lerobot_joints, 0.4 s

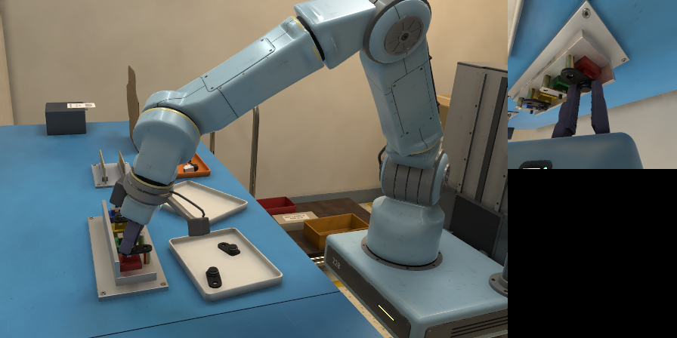R joints -38 38 -41 97 10 43 10, 631 75 64, 30 -15 -94, 47 88 1, 17. Torso joints 489. Camera 701 733 419, -35 -87 -34, -93 35 5
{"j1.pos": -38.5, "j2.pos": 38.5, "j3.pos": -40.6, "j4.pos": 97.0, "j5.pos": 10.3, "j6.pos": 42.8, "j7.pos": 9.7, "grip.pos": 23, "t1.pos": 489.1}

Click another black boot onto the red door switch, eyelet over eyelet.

{"j1.pos": -38.5, "j2.pos": 38.4, "j3.pos": -40.7, "j4.pos": 97.2, "j5.pos": 10.4, "j6.pos": 42.6, "j7.pos": 9.8, "grip.pos": 44, "t1.pos": 489.1}
